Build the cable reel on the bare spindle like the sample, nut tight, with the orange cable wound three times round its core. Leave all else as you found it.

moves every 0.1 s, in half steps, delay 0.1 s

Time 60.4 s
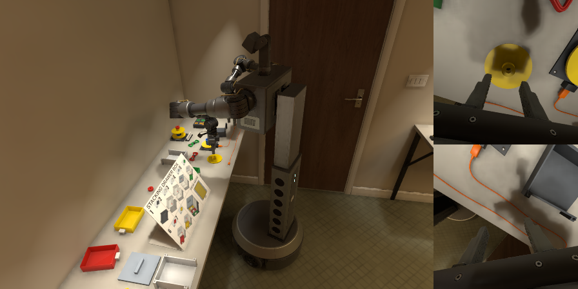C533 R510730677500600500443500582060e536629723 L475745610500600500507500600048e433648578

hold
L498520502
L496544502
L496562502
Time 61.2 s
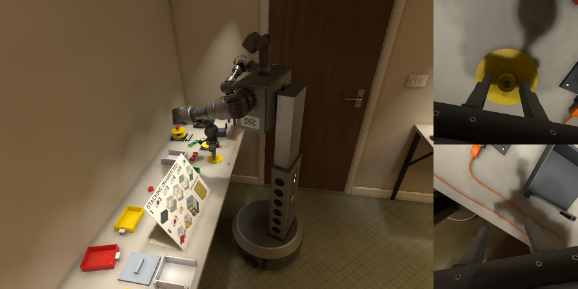C533 R510730677500600500443500582060e536629723 L475760611500600500507500600048e435658577

hold
hold
hold
L500506500500500500460
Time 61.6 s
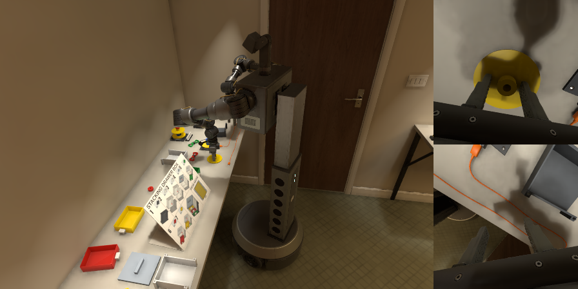C533 R510730677500600500443500582060e536629723 L475762611500600500507500600048e436660577

L500506500500500500460
L500506500500500500460
hold
L500506500500500500467
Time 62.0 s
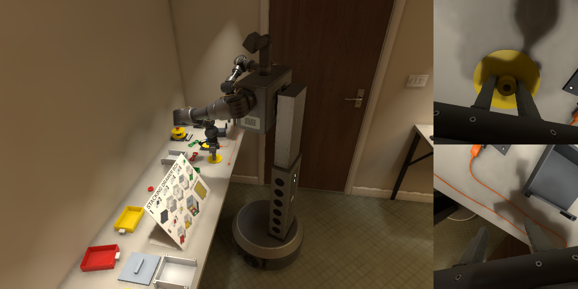C533 R510730677500600500443500582060e536629723 L475762611500600500507500600029e436660577

hold
L500502498
L500482498
L500456498
L500422502
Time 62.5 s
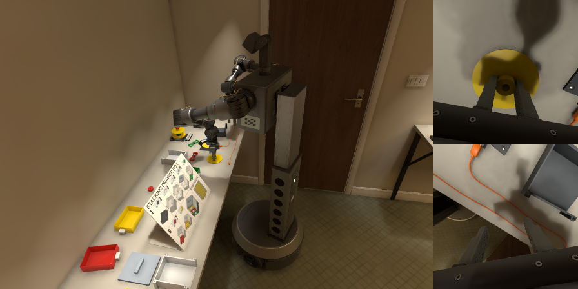C533 R510730677500600500443500582060e536629723 L475761611500600500507500600029e435659577

L500400502
L496392516
L490400534498498500500
L482426566498484500500
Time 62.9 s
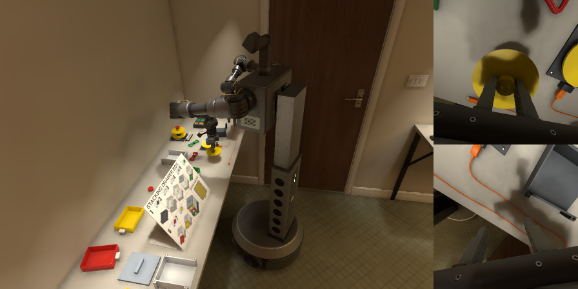C533 R510730677500600500443500582060e536629723 L474742612500600501507499600029e432646578

L474454592500468500500
L470480608500462500500
L468492612500462500500
L470500612500464500500
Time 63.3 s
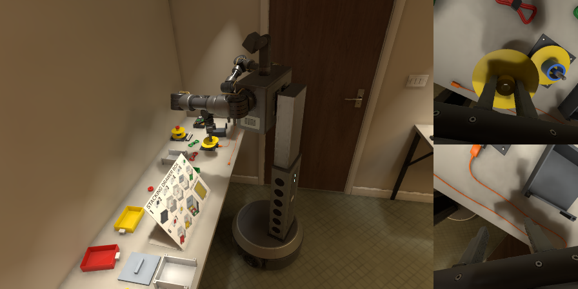C533 R510730677500600500443500582060e536629723 L470732629500600499489501599029e436637587

L472502602502468502500
L478502582502476502500
L484502558502484502500
L490502528502492500500
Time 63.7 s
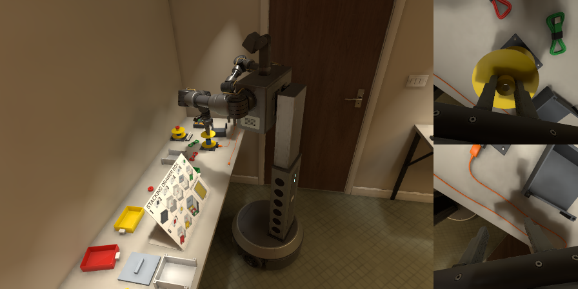C533 R510730677500600500443500582060e536629723 L464732650500600499467501594029e445638599

L496500510
hold
hold
hold
